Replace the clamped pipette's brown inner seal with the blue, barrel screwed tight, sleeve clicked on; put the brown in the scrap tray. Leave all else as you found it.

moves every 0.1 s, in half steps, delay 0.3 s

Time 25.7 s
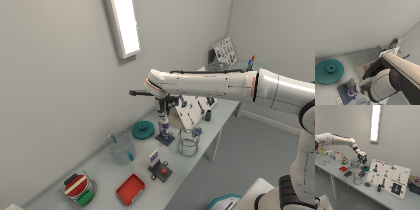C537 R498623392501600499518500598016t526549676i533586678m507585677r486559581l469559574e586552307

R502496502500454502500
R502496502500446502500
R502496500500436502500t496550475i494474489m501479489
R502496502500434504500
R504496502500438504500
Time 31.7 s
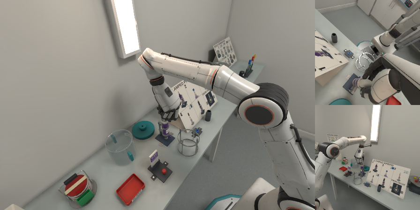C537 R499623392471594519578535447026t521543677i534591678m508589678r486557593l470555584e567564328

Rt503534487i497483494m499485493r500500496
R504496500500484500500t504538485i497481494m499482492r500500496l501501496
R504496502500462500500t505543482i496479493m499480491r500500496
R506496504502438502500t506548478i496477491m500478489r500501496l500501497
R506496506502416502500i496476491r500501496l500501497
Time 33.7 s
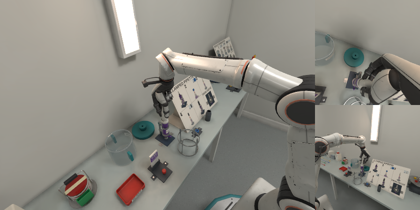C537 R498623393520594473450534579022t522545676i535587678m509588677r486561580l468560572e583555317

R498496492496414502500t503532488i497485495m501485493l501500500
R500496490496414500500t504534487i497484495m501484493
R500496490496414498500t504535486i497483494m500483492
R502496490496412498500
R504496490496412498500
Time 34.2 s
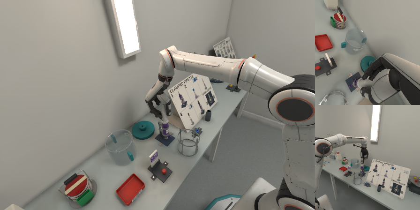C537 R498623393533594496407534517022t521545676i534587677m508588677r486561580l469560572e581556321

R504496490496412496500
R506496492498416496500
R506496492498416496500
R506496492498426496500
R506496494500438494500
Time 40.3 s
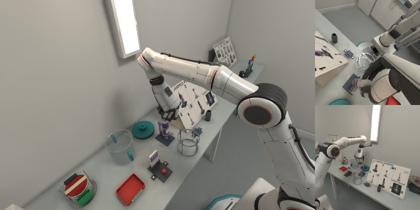C537 R499623392472594519578534447023t522545677i534588678m509589678r486557592l470556583e567565328

R504496506502406502500i498487496r500501496l500501497
R502496508502396502500t502528490i497486495m500485494r499501496l500501497
R500496508502388502500t503532488i497484495m499484493r499501496l500501497
R498496508502388504500t503536486i497482494m499482492r499501497l500501497
R496496506502390504500r500502497l500501497
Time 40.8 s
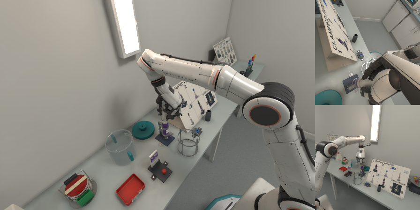C537 R499623392466594500594534496022t522545676i534588678m509589678r486557585l470557577e570562325

R496496504502390504500i497483494l500501498
R494496502502390504500t503535486i497484494r500502499
R494496500500396504500t503533488i497485495m500483493r499502499
R494496500498400504500
R494496498498402506500t503531488i497486495m500484493
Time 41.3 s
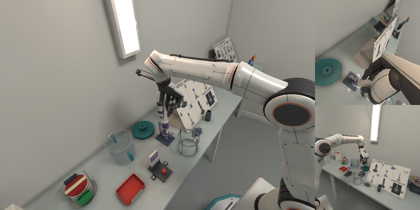C537 R499623393484594470549534580021t522545676i534587678m508589678r486559580l469559573e578557318

R496496496498408506500t502530489m500485493
R496496496498412504500t502529490i497487496m500486494
R496496494498414504500
R498496494496416504500
R498496494496418502500
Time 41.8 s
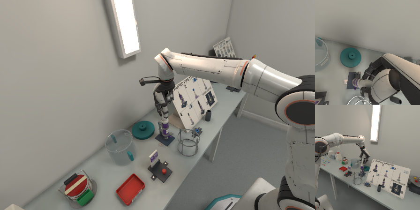C537 R498623393516594469462534586022t522545676i534587678m508589678r485561579l469559572e582555317

R498496492496414500500
R500496492496414500500
R500496492496414500500t502528490
R502496492496412500500
R502496492496410498500
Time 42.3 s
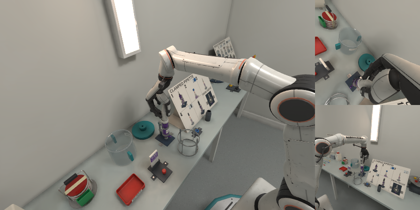C537 R498622393533594491411534531022t522545676i534587678m508589678r485561579l469559572e581556321

R504494492498412498500
R504494492498414498500t502529489i497486495
R506496492498414496500
R506496494498422496500
R506496494498432496500t501531489i498485495m500485493
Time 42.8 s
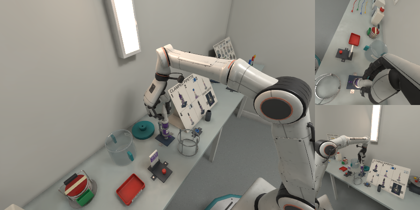C537 R498622392529594518417534455022t522545676i534587678m508588678r485561579l469559572e576560327

R504496496500454496500t501533488i497484495m500484493
R502496496500480496500i497483494
hold
Rt501532488i497484494
hold
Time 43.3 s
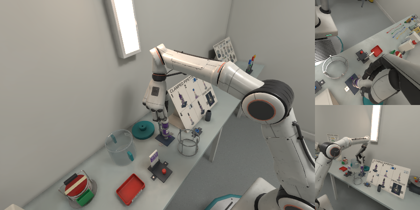C537 R498622392511594532463534414022t522545676i534588678m508588678r485561579l469559572e571564331

Rt500516495i499492498m500492497
R502494498502504496500t500501500i500500501m500501500
R500496498502508496500t500499500i500501500
R500496498502512498500t500499500i500501500m500502500
R500496500502522500500t500499499i500502499m500503500
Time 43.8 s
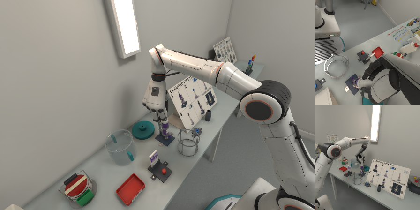C537 R498622392511594531465533413022t522545676i534587678m508588678r485561579l469559572e570565331

R500496500500538500500t500499499i500503499m500503500
R500498502500558500500t500495500i499506500m500504500r500498505l501498504
R500500504502576500500i499505500m501503500l500498504
R500498504502584500500t499497500i500502500r500498509l501497508
R500498504502586502500t499500500m501501500r500498507l501499505
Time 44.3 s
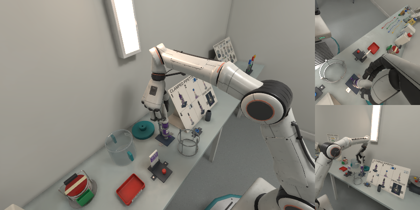C537 R498622392520594528445534423030t522541676i534592677m508592678r485561580l469559572e571564331

R500498506502588502500r500500505l501500504
R502498506502586502500r500500503l501500502
R502498506502586502500r500500503l501500502
R504498506502588502500l500500502
R506498504504586502500r500499502l500500502
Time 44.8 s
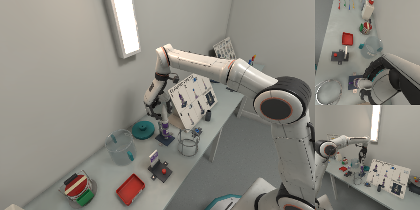C537 R498622392535593505408536485036t521538676i534595678m509595678r486558590l469556581e576560326

R506498504504584500500
R506498504502584500500l501499501
R508500504502586500500
R510498502502590498500
R510498502502590498500
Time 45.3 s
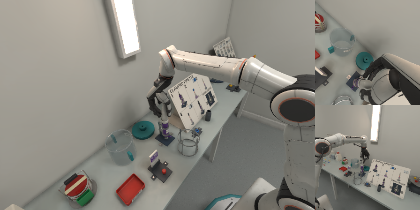C537 R498622393529594480422535552036t521538676i534595678m509595678r486557594l469556584e582556320

R510500500502594498500
R510500500500598498500
R510498498500604498500
R510498496500608496500
R510500494500608496500
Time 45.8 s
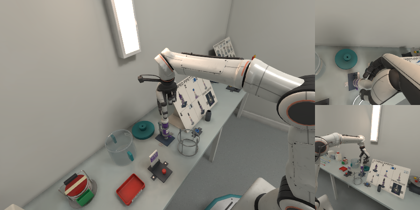C537 R498622393500594465496535594036t521538676i534595678m509595678r486557594l470555584e583554316

R508502494498608496500
R508502492498612498500
R504500490498612498500
R504500488498610498500
R502502490496608498500
